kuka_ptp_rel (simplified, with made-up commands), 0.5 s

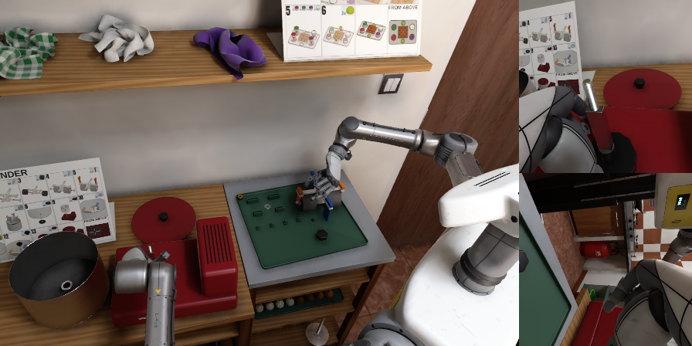R joints 42 71 -42 98 137 -74 -141, 566 -277 1019, 39 63 -67, -83 55 4, 31, tips 13 18 134, 16 84 135, 7 47 80, -11 43 71. L joints 33 48 -34 96 53 -54 43, 714 271 937, -3 -40 -92, -100 4 1, 40, tips 12 -13 134, 16 -88 135, 7 -49 68, -11 -47 60. Torso joints 808. Base. Camera 96 530 1915, 49 -55 -67, -70 -71 7

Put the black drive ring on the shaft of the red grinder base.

R: PTP_REL {A1 0.04, A2 -0.07, A3 -0.03, A4 -0.05, A5 -0.05, A6 -0.01, A7 0.03}
R: GRIP(31.0)
L: PTP_REL {A1 -0.35, A2 -0.47, A3 -1.19, A4 -1.50, A5 -0.37, A6 1.94, A7 -0.46}
L: GRIP(40.5)
L: SET_thumb({thumb_x -1.0, thumb_y 14.0, thumb_z 1.0})
L: SET_index({index_x -1.0, index_y -12.7, index_z 1.0})
